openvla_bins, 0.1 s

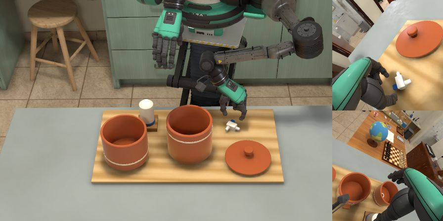R 25 -175 1695, 4 73 69, -30 66 -69, 96, tips 15 -12 123, 21 106 124, 4 106 125, -13 107 122, -28 104 102. L 233 15 1928, 5 72 69, -90 -27 35, 27, tips 15 -18 124, 15 -77 125, 6 -43 75, -10 -40 66, -22 -39 60. Base. Camera 1398, -4 -73 -68

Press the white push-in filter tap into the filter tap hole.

128 128 128 128 128 128 255 128 128 128 128 128 128 128 128 128 128 128 128 128 128 128 128 132 132 128 128 128 56 128 127 128 128 128 128 128 128 128 128 128 128 128 128 128 128 128 128
